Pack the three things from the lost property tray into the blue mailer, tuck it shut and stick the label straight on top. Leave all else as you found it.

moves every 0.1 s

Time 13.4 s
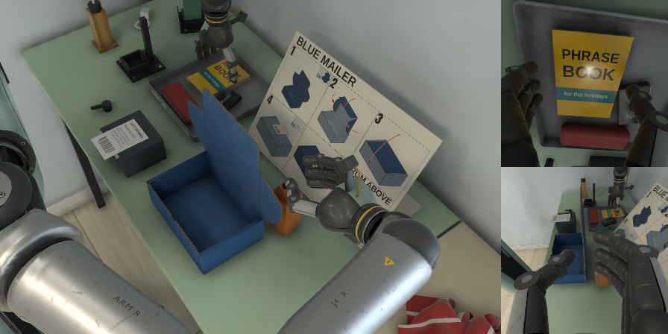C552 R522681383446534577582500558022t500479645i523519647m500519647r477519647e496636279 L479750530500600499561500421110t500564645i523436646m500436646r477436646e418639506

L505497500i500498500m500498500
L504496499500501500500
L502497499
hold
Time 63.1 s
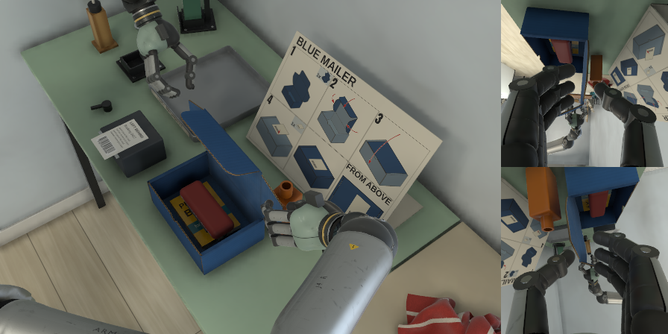C552 R517704383455565561417494445024t500479645i523519646m500520647r477519647e501626278 L462707465541571442581500558024t500522645i523480646m500480647r477480646e363630475

R513505511495493484500
hold
R499500499
hold
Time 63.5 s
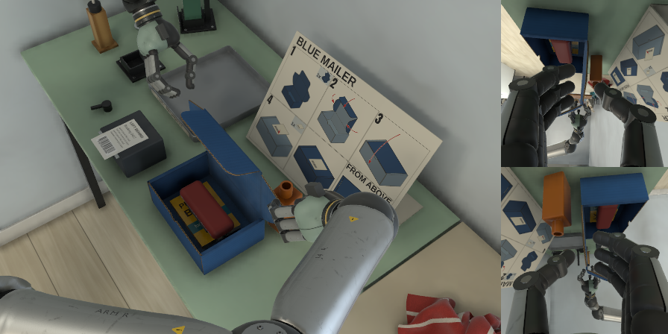C552 R519706385459571558418500442024t500479645i523519646m500520647r477519647e502623284 L462707465541571442581500558024t500522645i523480646m500480647r477480646e362629475

hold
hold
hold
R498500502
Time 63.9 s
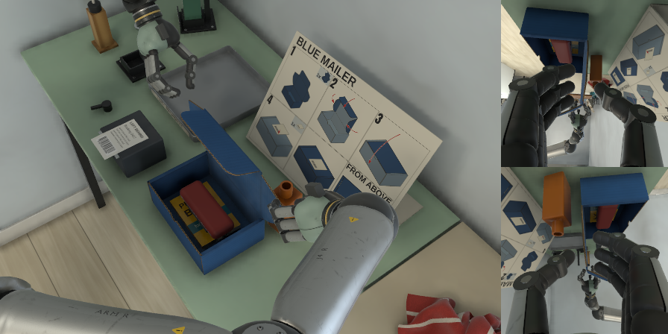C552 R519706385459571558418500442024t500479645i523519646m500520647r477519647e502623284 L462707465541571442581500558024t500522645i523480646m500480647r477480646e362629475

hold
hold
hold
R497506504 L503506494
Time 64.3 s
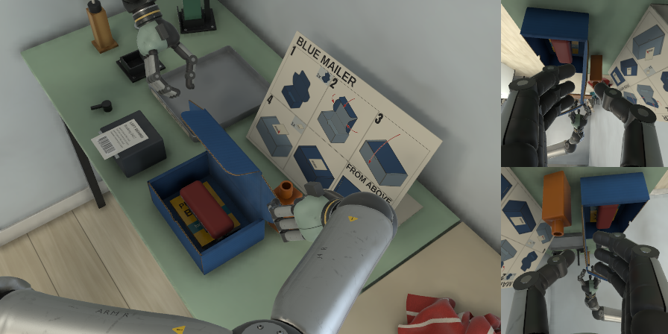C552 R519706386459571558418500442024t500479645i523519646m500520647r477519647e502623284 L462707465541571442581500558024t500522645i523480646m500480647r477480646e362629475

R495514509 L507513489500501500500
R493517512 L509517487
R493515513 L509515488
R491514512 L507514487500500499500
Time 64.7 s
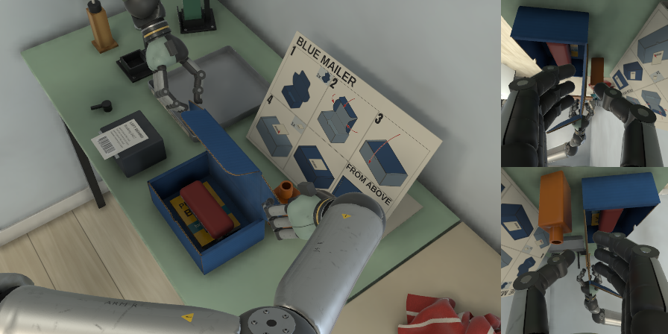C552 R516714391459571558419500442024t500479645i523519646m500520647r477519647e504627289 L466715460540571442582501557024t500522645i523480646m500480647r477480646e367633474

R490513510 L506512488
R493507506 L503507492
hold
R499499500
Rt500502500i500499500m500498500r500498500 Lt500499500i500501500m500502500r500501500
Rt500505500i500496500m500495500r500495500 Lt500495500i500504500m500505500r500504500
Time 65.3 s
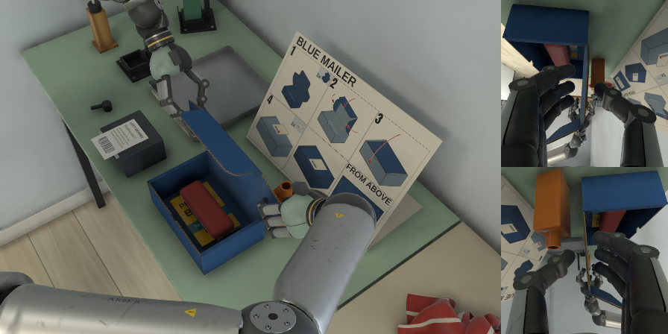C552 R514717393459571558418500442023t500479645i523519646m500520647r477519647e504629291 L468717457541570442582500557023t500522645i523480646m500480647r477480646e368636473

hold
Rt500505500i500496500m500495500r500495500 Lt500495500i500504500m500505500r500504500
Rt500505500i500496500m500495500r500495500 Lt500495500i500505500m500505500r500504500
Rt500505500i500496500m500495500r500495500 Lt500495500m500505500r500504500
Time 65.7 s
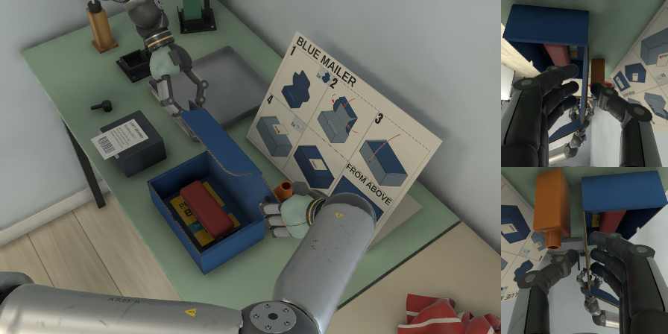C552 R514717393459571558418500442012t500484645i523515646m500514647r477513647e504629291 L468717457541570442582500557013t500516645i523485646m500486647r477484646e368636473

Rt500505500i500496500m500495500r500495500 Lt500495500i500505500m500505500r500504500
Rt500505500i500496500m500495500r500494500 Lt500495500i500505500m500505500r500505500
Rt500505500i500496500m500495500r500494500 Lt500495500i500505500m500505500
Rt500505500i500496500m500495500r500499499 Lt500498500i500505500m500505500r500505500
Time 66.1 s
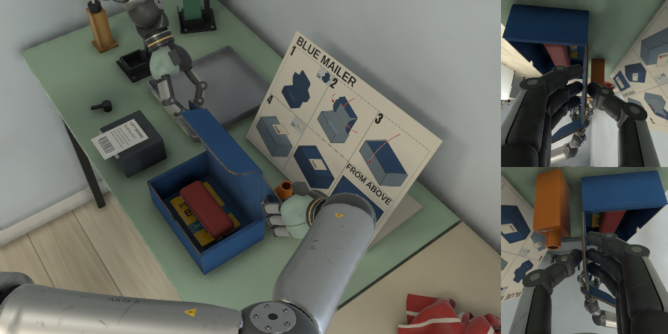C552 R514717393459571558418500442002t500489645i523510646m500509647r477508647e504629291 L468717457541570442582500557002t500511645i523490647m500492647r477489646e368636473

Rt500501500i500496500m500495500r500501499 Lt500501500i500505500m500504500r500505500
Rt500500499i500495500m500500499 Li500505500m500501500r500505500
Rt500504498i500499499m500497498r500497499 Lt500496499i500501500m500502499r500501500
Rt500510495i500497498m500495497r500494498 L499500499t500489496i500502498m500504498r500502498
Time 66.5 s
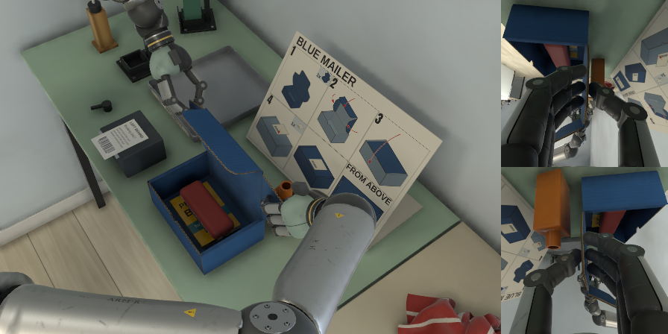C552 R514717393459571558418500442001t500489645i523507647m500508647r477509646e504629291 L468717457541570442582500557001t500513645i523494647m500494647r477494647e368636473

Rt500516493i500495497m500491497r500491497 Lt500483493i500504497m500507497r500504497
Rt500517492i500493497m500491497r500491497 Lt500483492i500507496m500508496r500506497
Li500508497m500509496
Rt500515493m500490496 Lm500510496
Rr500491496
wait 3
R499499499
R499498498 L498499500
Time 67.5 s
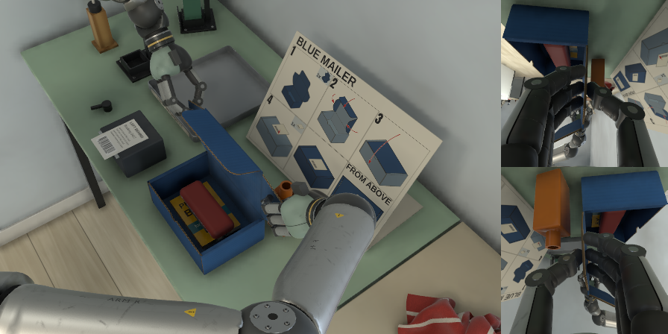C552 R514717393459571558419500442000t500492645i523507646m500507647r477507646e504629291 L468718457541570442582500558000t500509645i523493646m500494647r477494646e368636473

hold
R500498499
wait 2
R493499495500512500500 L493500495500489500500
R486499492500524500500 L489501490500478500500
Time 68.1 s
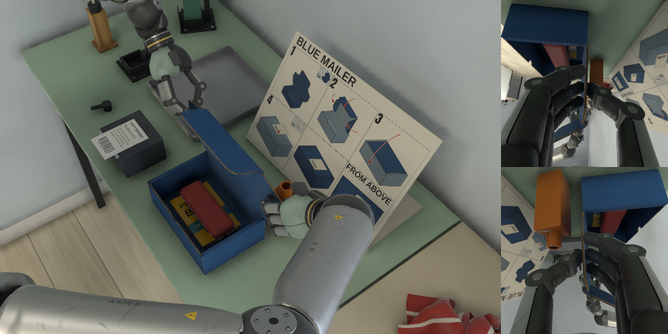C552 R514717393463571560415500447000t500492645i523507646m500507647r477507646e503630287 L468718457544571444578500562000t500509645i523493646m500494647r477494646e364637475

R481498490500529499500 L486500486500473500500
R482498493500529499500 L488500485500472500500
R484498497500529500500e493503478 L492500485500471499500
R484498500500529501500 L494500485500471499500
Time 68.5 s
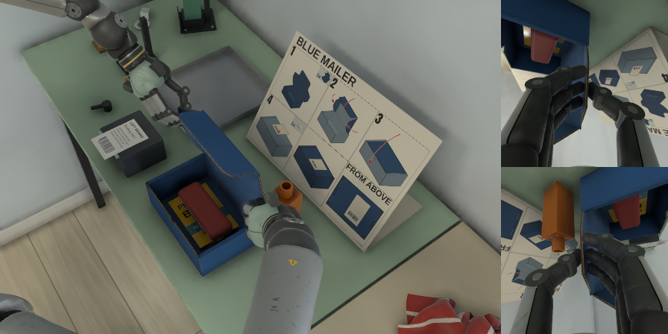C552 R507717390492571570401500488000t500491645i523506646m500507647r477508647e499633271 L463717452562571468546500589000t500509645i523494646m500494647r477493646e345643477

R483498502500529500500i500495498m500491496r500489496 L494500484500471499500
R483498503500529500500 L495500482500471499500e497508499
R483498505501529500500 L497500482499471500500e509506499
R483499506500529500500 L499500482499471500500e521508497
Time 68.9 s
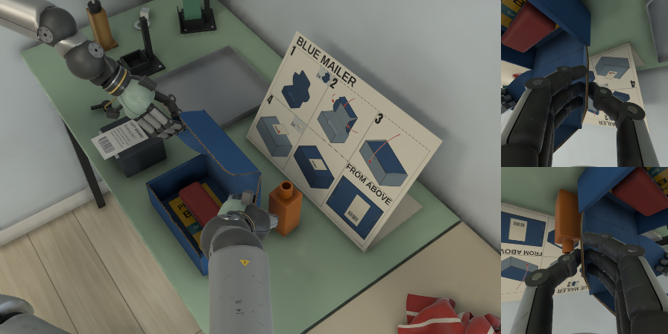C552 R502716390522571567405500531000t500491645i523506646m500507647r477508647e499635272 L461717447571571497505500600000t500509645i523494646m500494647r477493646e342646477

R485500507499528500500 L501500483500472500500e531509496
R486499508500526499500t500513494i500496498m500493497r500491496 L502501484501474500500t500487494i500505498m500508496r500506498e540509494
R491498506500517499500t500505498i500498499m500497499r500496499 L502500489501483500500t500495498i500502499m500504499r500502499
Rt500499500i500501500m500501500r500501500 L501500495500493500500t500501500i500499500m500499500r500499500
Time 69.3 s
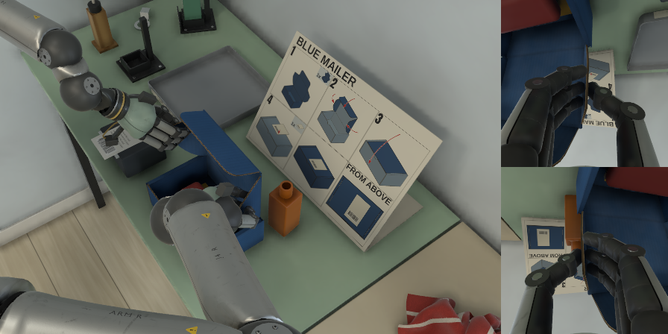C552 R497717393544571556421500562000t500491645i523507646m500507647r477508647e504635290 L462717441567571521470500595000t500510645i523494646m500494647r477493646e355649475

R499498501 L500500497500498500500
Ri500501500m500501500r500501500 L499500498i500499500m500499500r500499500
Rt500500499i500501500m500501500r500501500 Lt500500499i500498500m500499500r500499500
Rt500499499i500503500m500503500r500503500 Lt500501499i500497500m500497500r500497500
